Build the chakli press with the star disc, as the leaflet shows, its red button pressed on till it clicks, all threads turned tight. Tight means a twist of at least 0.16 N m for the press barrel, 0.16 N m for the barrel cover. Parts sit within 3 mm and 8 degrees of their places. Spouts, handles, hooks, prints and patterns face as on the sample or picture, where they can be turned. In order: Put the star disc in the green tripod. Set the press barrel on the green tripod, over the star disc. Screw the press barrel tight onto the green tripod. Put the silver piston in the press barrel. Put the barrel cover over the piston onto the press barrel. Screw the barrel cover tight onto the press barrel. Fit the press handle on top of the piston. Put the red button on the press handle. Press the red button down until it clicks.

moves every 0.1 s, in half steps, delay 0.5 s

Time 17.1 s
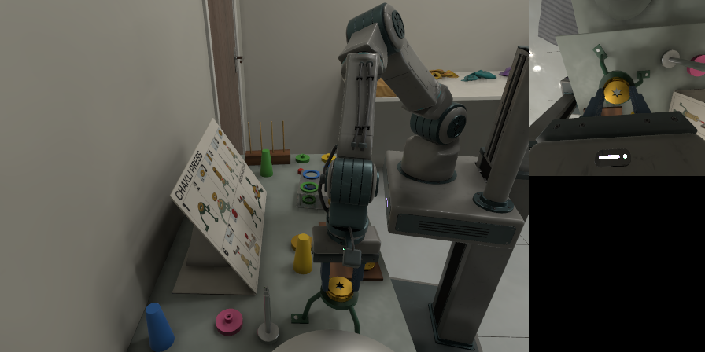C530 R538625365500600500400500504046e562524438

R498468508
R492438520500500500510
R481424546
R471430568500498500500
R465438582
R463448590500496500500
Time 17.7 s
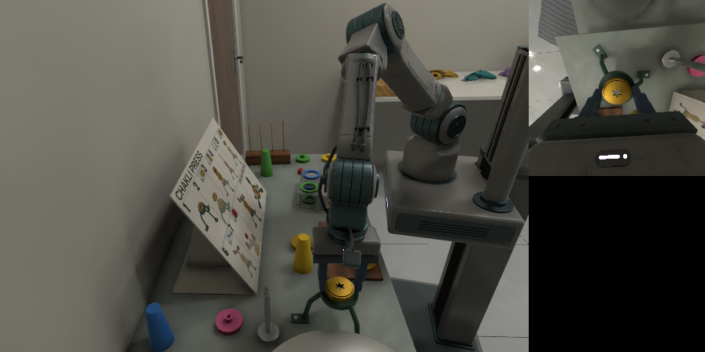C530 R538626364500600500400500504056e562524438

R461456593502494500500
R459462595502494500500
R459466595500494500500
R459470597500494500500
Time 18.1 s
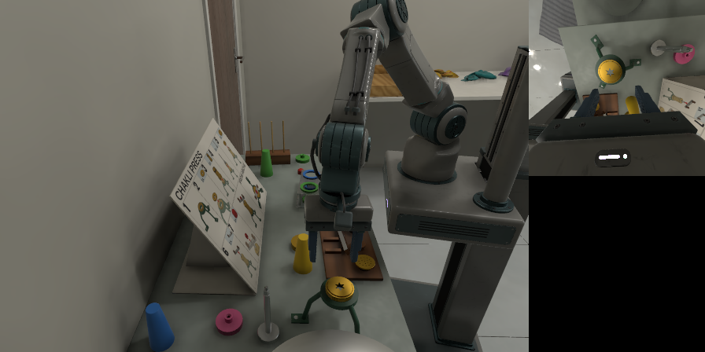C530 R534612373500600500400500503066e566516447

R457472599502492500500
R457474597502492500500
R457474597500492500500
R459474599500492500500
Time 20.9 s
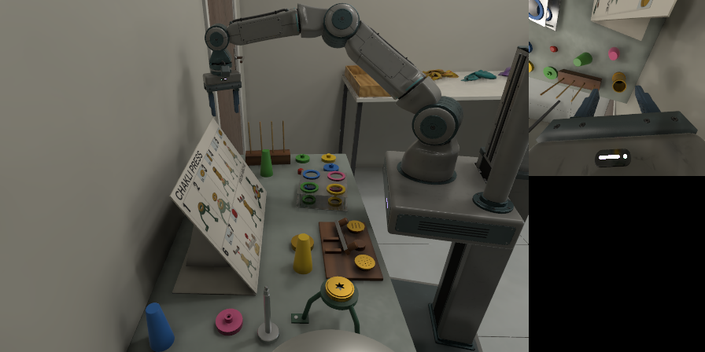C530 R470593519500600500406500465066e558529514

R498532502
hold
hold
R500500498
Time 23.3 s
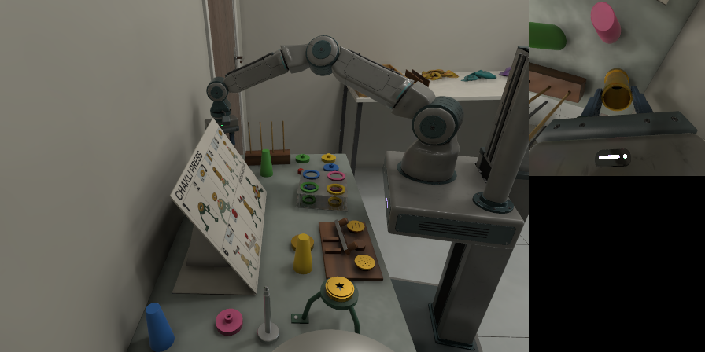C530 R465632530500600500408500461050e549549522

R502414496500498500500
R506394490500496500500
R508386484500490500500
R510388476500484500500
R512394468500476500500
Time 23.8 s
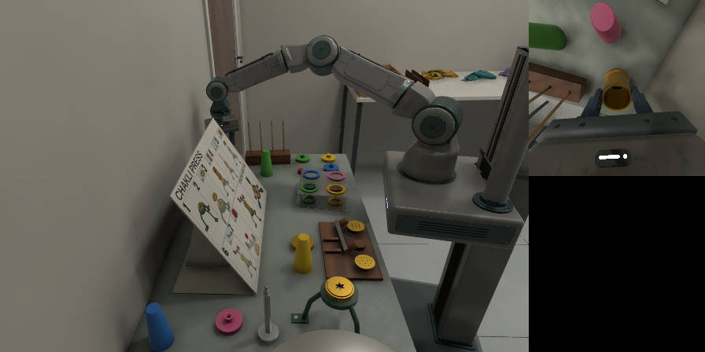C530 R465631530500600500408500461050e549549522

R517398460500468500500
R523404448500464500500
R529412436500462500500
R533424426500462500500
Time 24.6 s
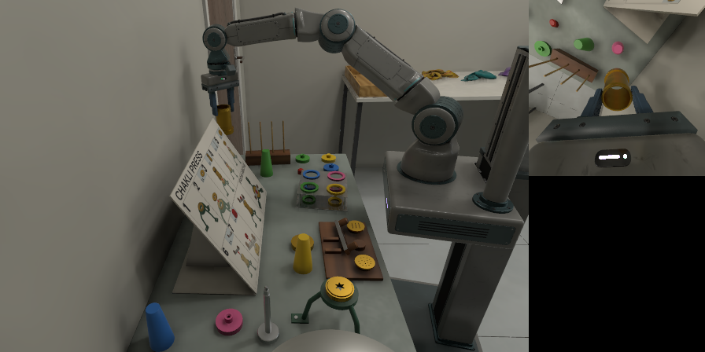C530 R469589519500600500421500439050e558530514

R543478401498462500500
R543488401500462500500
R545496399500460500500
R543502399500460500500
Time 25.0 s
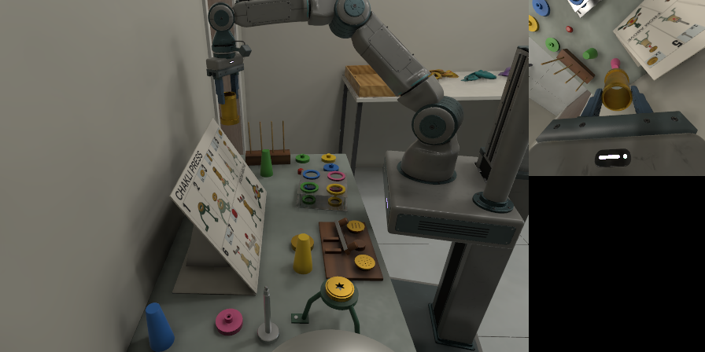C530 R477575502500600501442500418050e565519510

R543506401500462498500
R543510399500462498500
R543514401500460500500
R545518401500460500500
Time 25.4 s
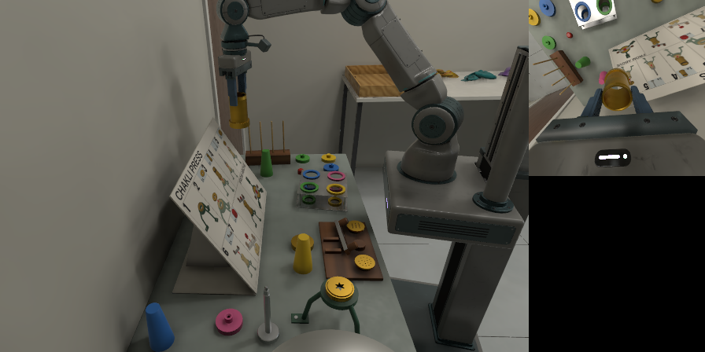C530 R487571481499600500469500405050e572511504

R543520403498462500500
R543522403498462500500
R543522403500462500500
R543522401500460500500
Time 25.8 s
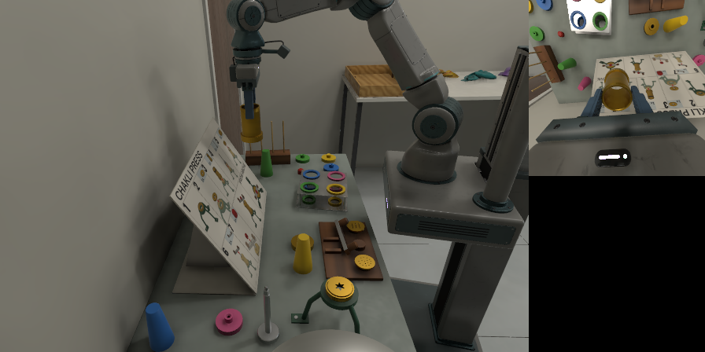C530 R496573459500600500498500400050e574508499

R543522401500460500500
R543520403500460500500e466520466
R543520401500462500500e465522462
R543522403498462500500e467522454
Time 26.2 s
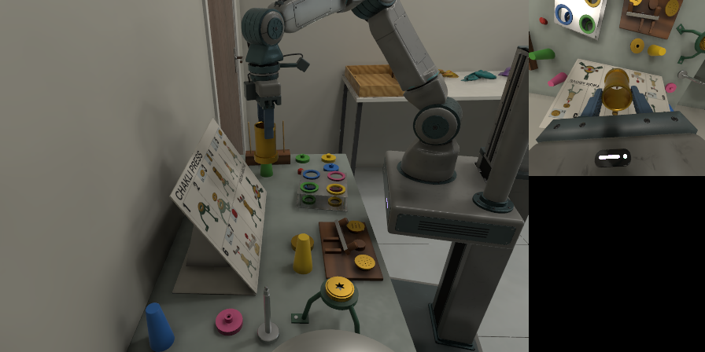C530 R506578437500600500527500404050e573507493

R543522401498460500500
R543520403500460500500
R543522403500462500500
R543524403500462500500
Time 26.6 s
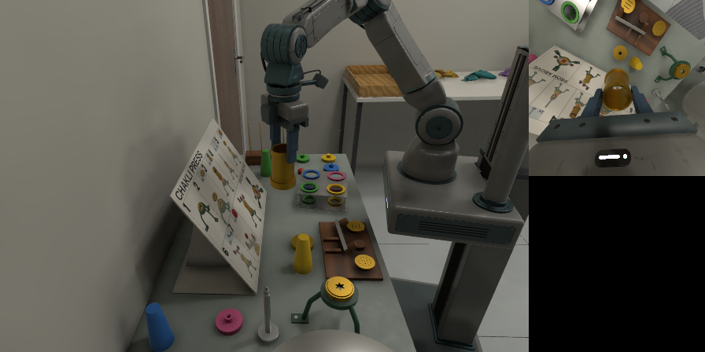C530 R515583416500600501555501416050e567510486

R543528405500464500500
R541534407498470500500
R537542414498474500500
R527544438500482500500
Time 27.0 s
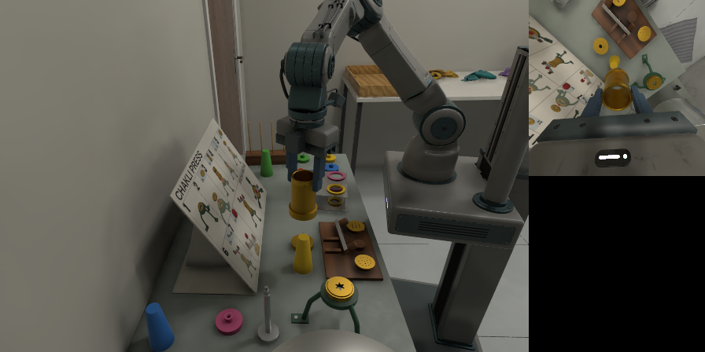C530 R525588395500600500577501436050e560515474

R516542464500490500500
R508524486
R504506498
hold
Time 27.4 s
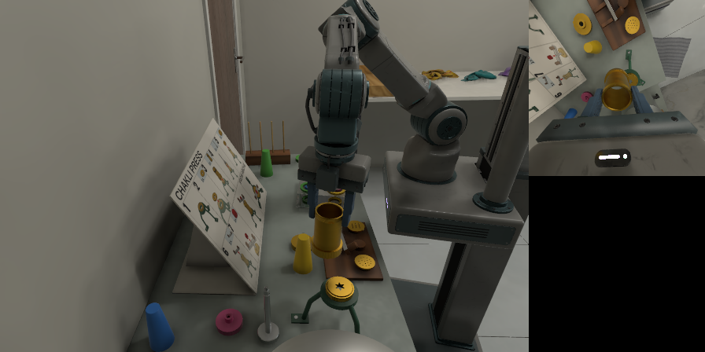C530 R534595374500600500591501458050e555522459

hold
hold
hold
R500496502
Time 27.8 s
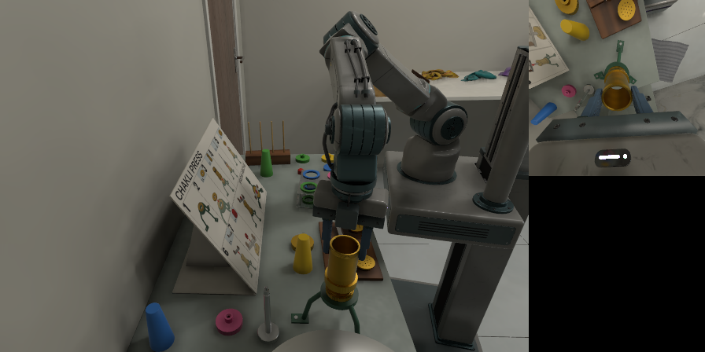C530 R538604364500600500594500467050e553528450

R500494502
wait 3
R500514504498500498500
R502528506
R500528506
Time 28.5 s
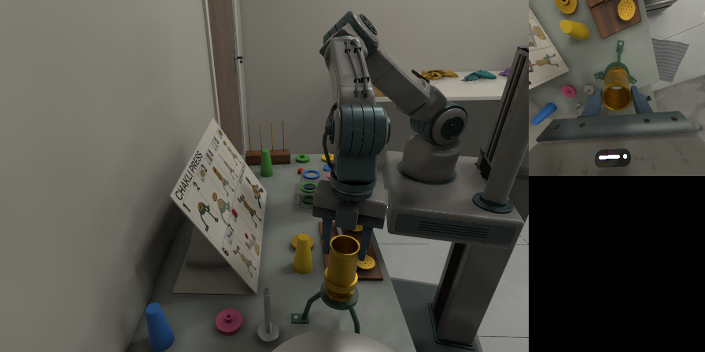C530 R538604365500600500594500466050e553528450

R500518500500504500500
R502508500500534500500
R502502502500568498500
R502500500500592498500
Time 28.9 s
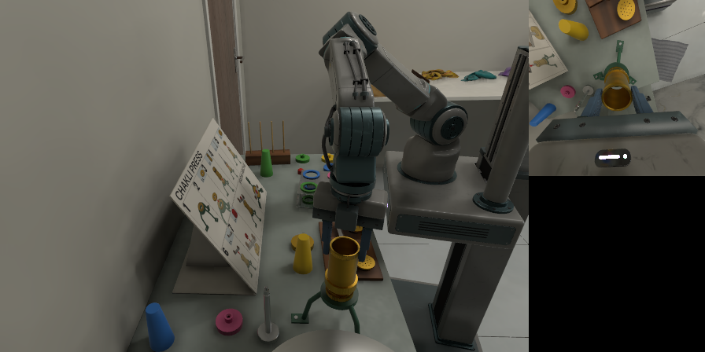C530 R538606365500600499594499466050e552528451

R502500500500604498500
R500500502500610498500
R500500502500612498500
R500500502500612498500
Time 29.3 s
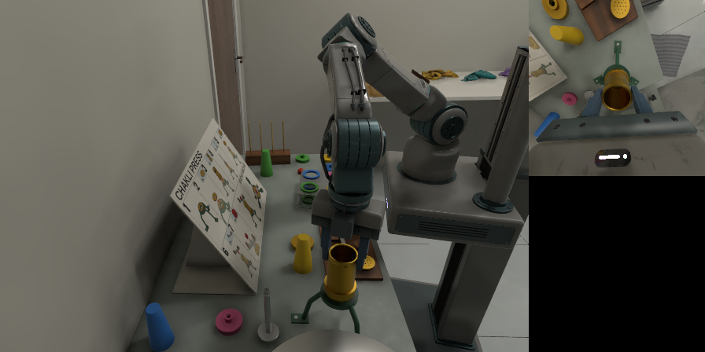C530 R538609365500600499587499451050e552529450

R500500502500612498500e522484488
R500500502500612498500
R500500502500612498500
R500500504500612498500
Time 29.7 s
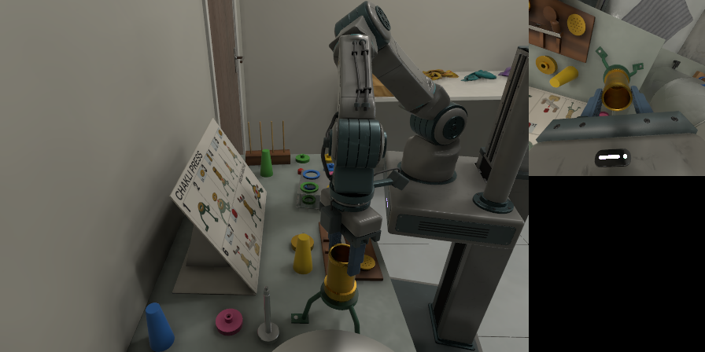C530 R539609365500600500527499404050e558524447

R500500504500612498500
R500500504500612498500
R500500504502612498500
R500500504502610498500
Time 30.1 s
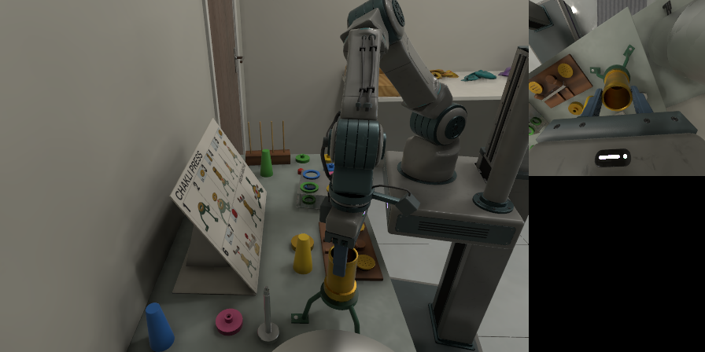C530 R539610364501600499447500415050e563520444

R500500506502610498500
R500500506502612496500
R500500506500612496500
R502500506500612496500
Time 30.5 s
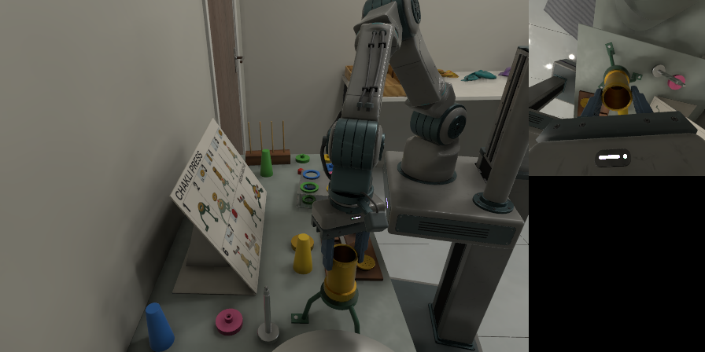C530 R538610364500600499402500483050e569516440

R502500506500612496500
R502500506500612496500
R502500504500612496500
R502500504500612498500
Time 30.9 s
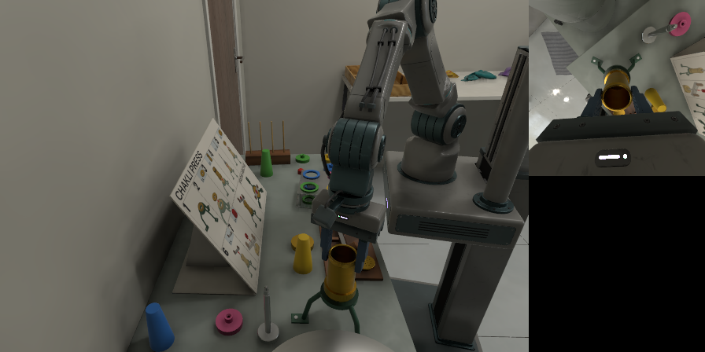C530 R538610364500600499421500561050e575514436

R502500504500612498500
R500500504500612498500
R500500504500610498500
R500500504500610498500
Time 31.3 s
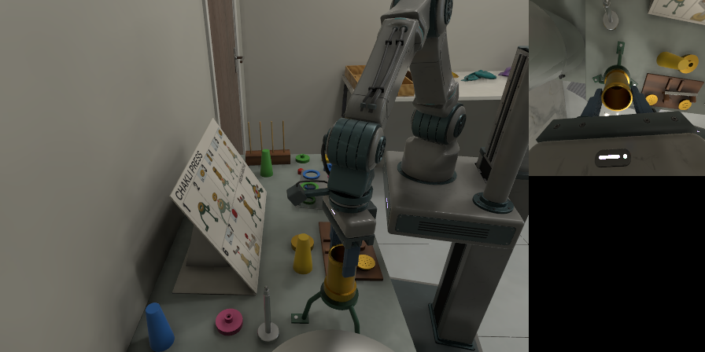C530 R538610365500600500492500600050e581513432

R500498504500612498500
R500498504500612498500
R500498504500610498500
R500498504500600498500
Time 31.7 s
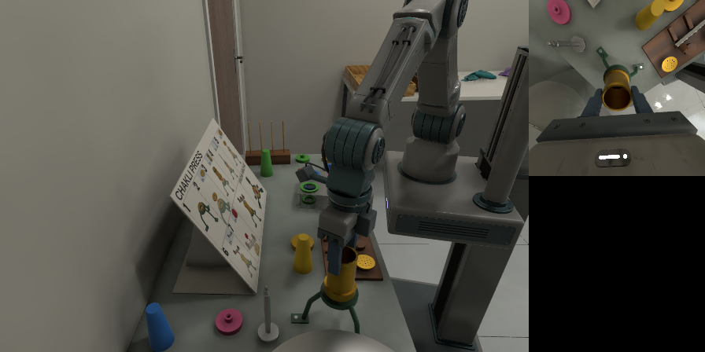C530 R538610365501600499569500573050e585513429

R500498504500584498500
R500498504500550498500
hold
hold
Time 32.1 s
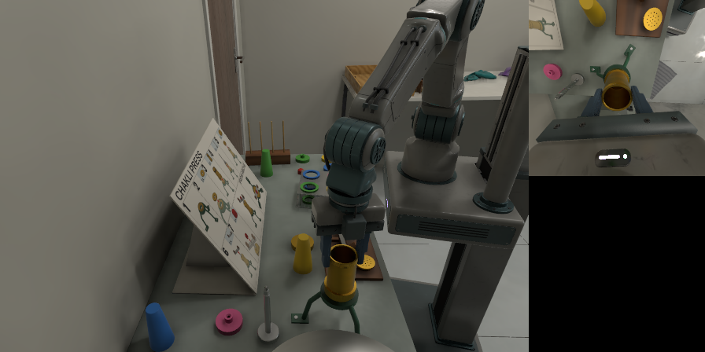C530 R538610365500600499600500499050e590512425

R498498504
R498500504500498498513
R498500504500496498500
R500500502500488498500
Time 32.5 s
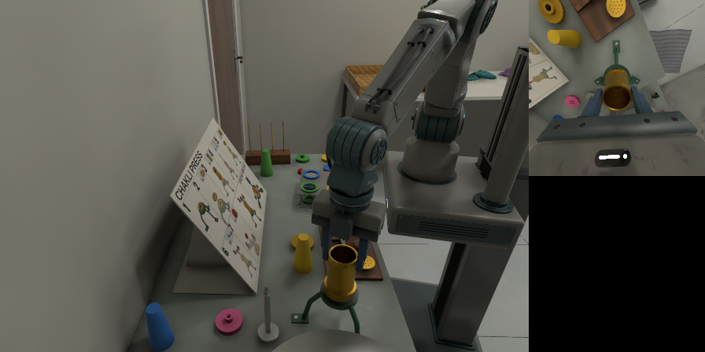C530 R539610365500600499587500451050e594513422

R502500500500462500500
R500500500500432500500
R500500500500406500500
R500500500500394500500
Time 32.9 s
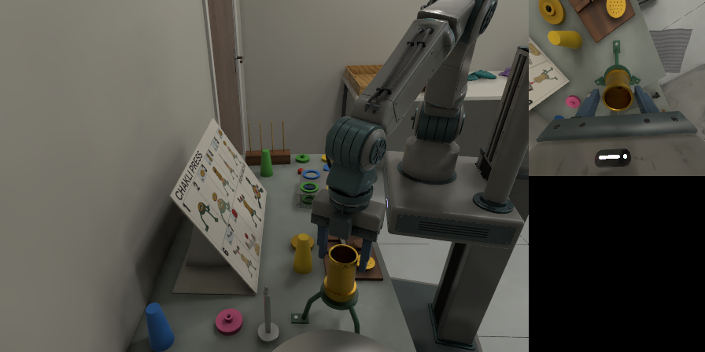C530 R538610365500600499587499451063e594513422

R500500500500390500500
R500500500500388500500
R500500500500388500500
R500500500498388500500
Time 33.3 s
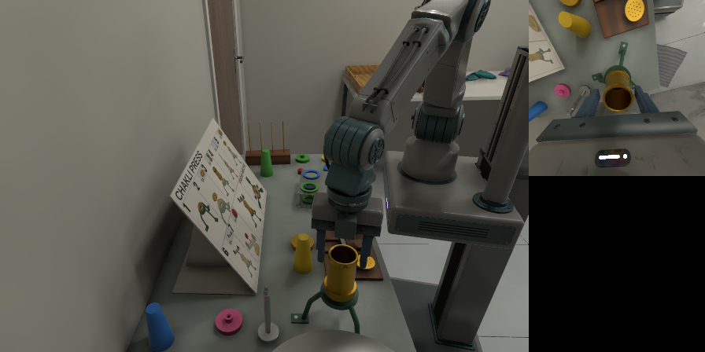C530 R538610365501600499599499485063e592513424

R500500500498388500500
R500500500500388502500
R500500498500390502500
R502500498500390500500
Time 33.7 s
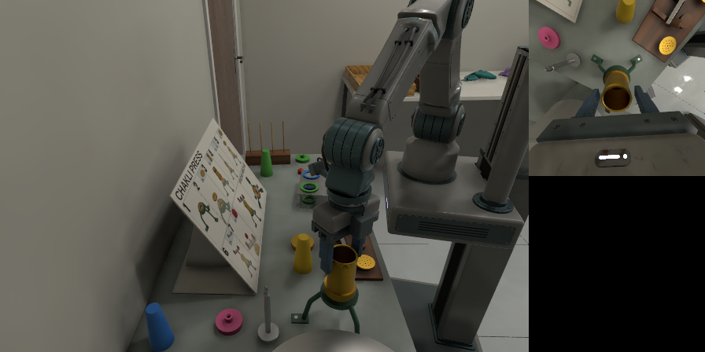C530 R538610365501600500578500563063e587512427

R500500500500388500500
R500500500500388500500
R502500500500388500500
R502500500500388500500
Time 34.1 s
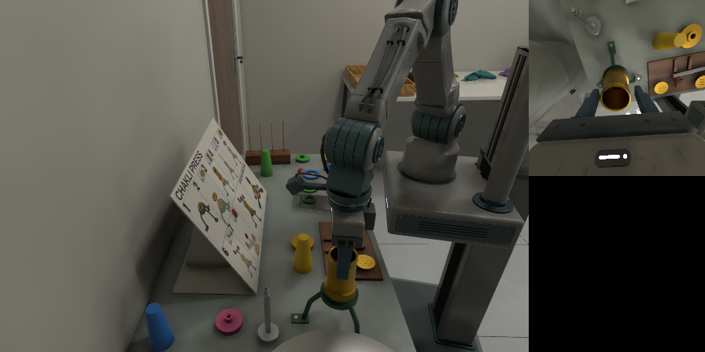C530 R538610365500600499506501600063e582513431

R502500500498388500500
R502500500498390500500
R502500502500390502500
R500500500500388502500
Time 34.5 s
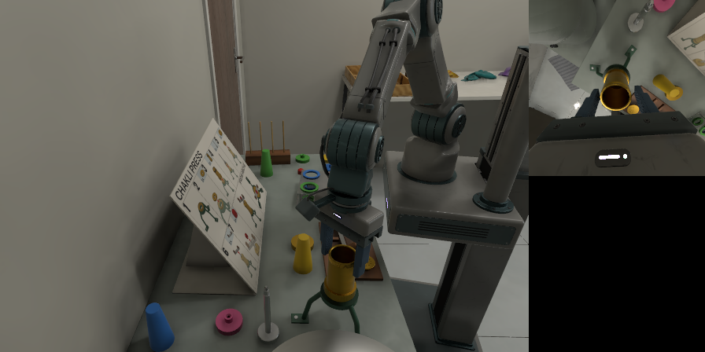C530 R538610365501600499430501571063e577514435

R500500500500388500500
R500500500500388500500
R502500502498388502500
R502498500498388502500e468518524
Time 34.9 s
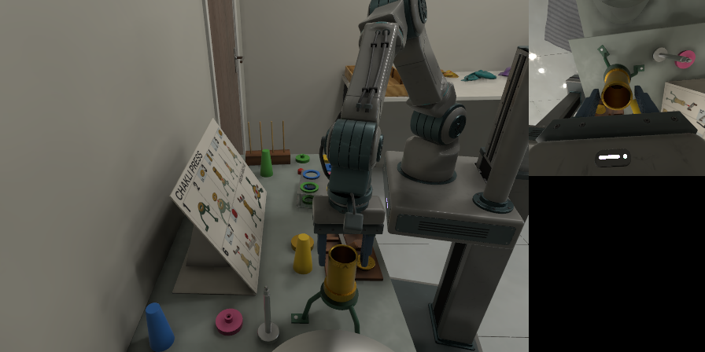C530 R538610365501600499400501496063e572515439

R500500502500390500500
R498500500500390500500
R500500500500388502500
R500500502498388502500
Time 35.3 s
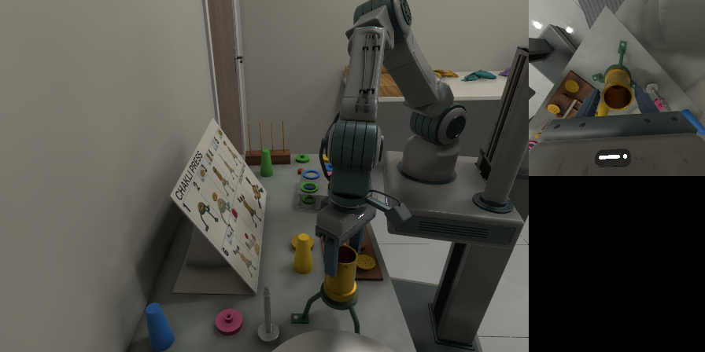C530 R538610365501600499436500423063e566518442

R500500502500388500500
R498500500500392500500
R500500500500402500500
R500500500498418500460
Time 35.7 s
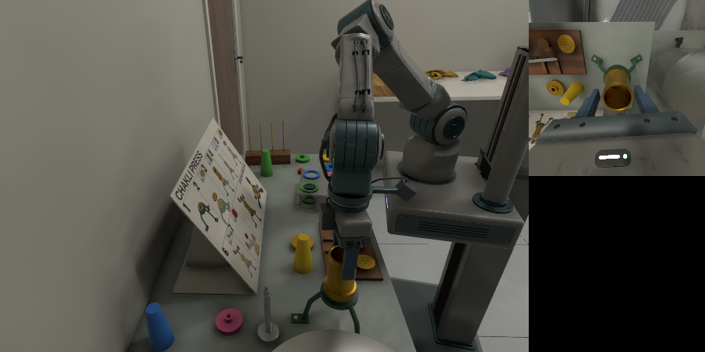C530 R538610365501600499514499401063e559522446

R500500502500454500460
R500500500500492500460
R500500500500536500490
R500500500500570500490
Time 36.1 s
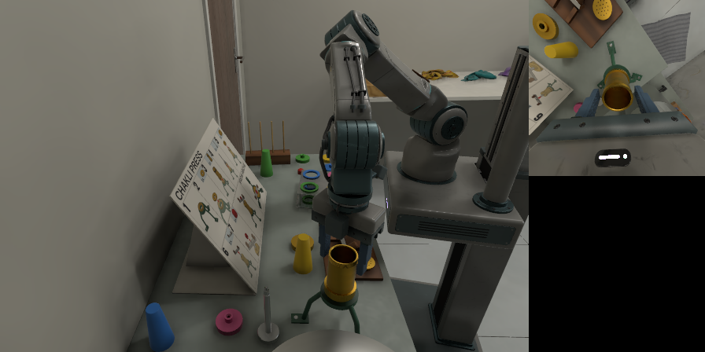C530 R538610365501600499581499442063e553528449

R500500500500592500490
R500500502500606498500
R500500502500612498500e524478486
R500500502500612498500
